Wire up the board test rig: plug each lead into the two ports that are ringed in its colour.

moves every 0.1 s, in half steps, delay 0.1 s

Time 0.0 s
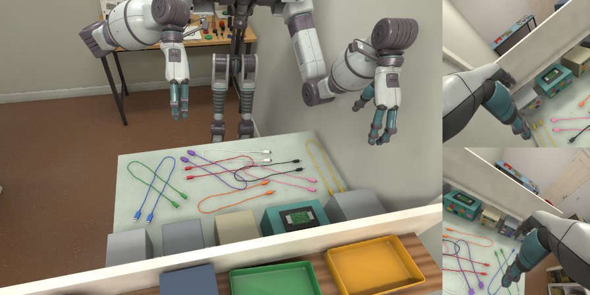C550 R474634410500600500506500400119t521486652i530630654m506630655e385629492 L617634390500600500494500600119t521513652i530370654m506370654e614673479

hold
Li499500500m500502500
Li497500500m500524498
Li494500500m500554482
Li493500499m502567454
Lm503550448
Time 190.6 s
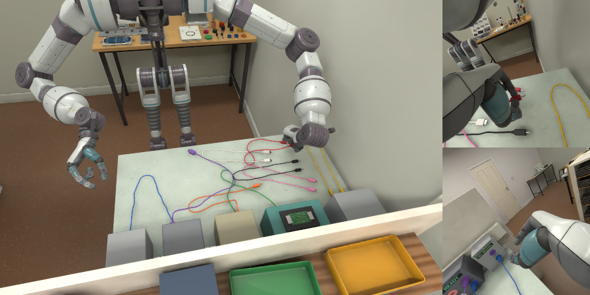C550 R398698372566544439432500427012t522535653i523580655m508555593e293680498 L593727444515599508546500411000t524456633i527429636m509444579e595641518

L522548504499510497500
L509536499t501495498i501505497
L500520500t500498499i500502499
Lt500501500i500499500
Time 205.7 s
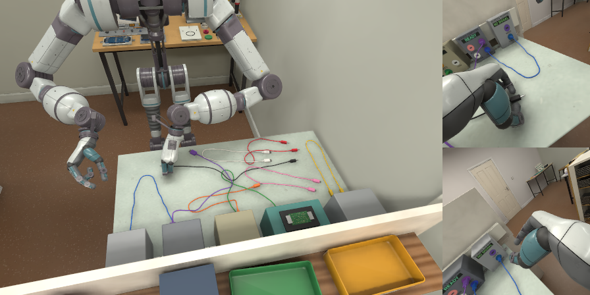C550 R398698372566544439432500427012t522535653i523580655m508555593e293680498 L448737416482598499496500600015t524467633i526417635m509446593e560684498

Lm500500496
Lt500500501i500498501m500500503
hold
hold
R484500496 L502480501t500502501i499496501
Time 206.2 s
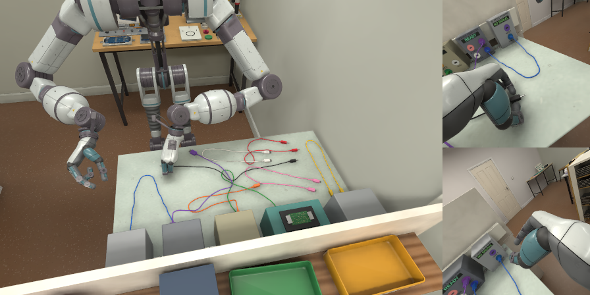C550 R398698372566544439432500427012t522535653i523580655m508555593e293680498 L448737416482598499496500600013t524466633i526419635m509446592e560684498

R464500493 L506458502t500503500
R445500488e462456509 L521442508500508504500t500502500
R435502486e456446509 L538446518501518509500
R425500485e451438512 L558458528501526513500
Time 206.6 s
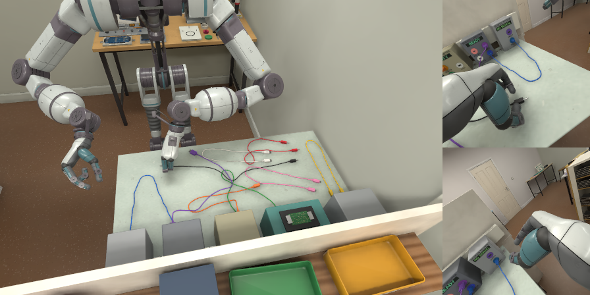C550 R392698371566544439432500427012t522535653i523580655m508555593e289676499 L449730416481598499498500600017t524468633i525415636m509446593e563681498

R418502484e452438514 L568470534502530518500
R421498483e458444514 L577480535503532520500
R427498483e473464522 L577486535505532521500
R441500486e489488530 L577498535508532520500i500501500
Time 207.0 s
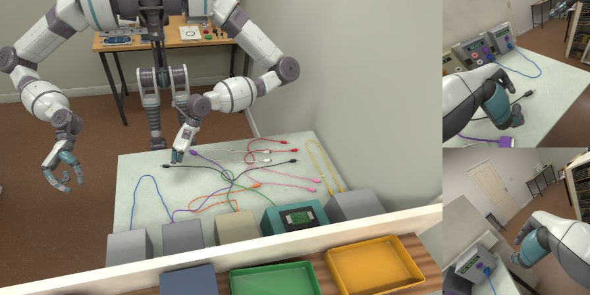C550 R376698368566544439432500427012t522535653i523580655m508555593e280664502 L461723423472596504518500598017t524468633i525415636m509446593e580665508

R454502491 L575508534508532520500
R474500495 L570520528508532518500
R488502498 L563532526506528517500
L548536516506518513500
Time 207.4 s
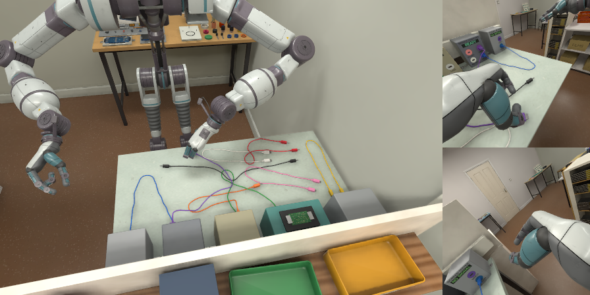C550 R367698366566544439432500427012t522535653i523580655m508555593e278661506 L475724430464592516539500592017t524468633i525416636m509446593e592646517

L534534511504508508500
L518522509501504503500
L509510505
hold
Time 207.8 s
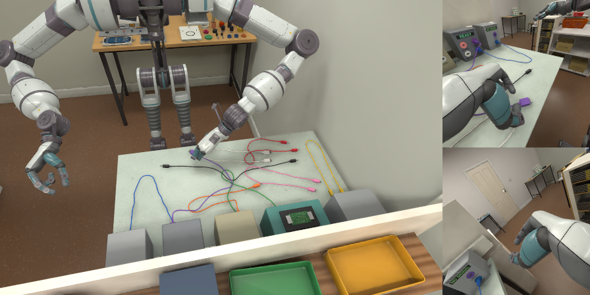C550 R366698365566544439432500427012t522535653i523580655m508555593e278661506 L482730433460589521547500588017t524468633i525416636m509446593e595642519

hold
hold
L487508506
L477514511
L474524514
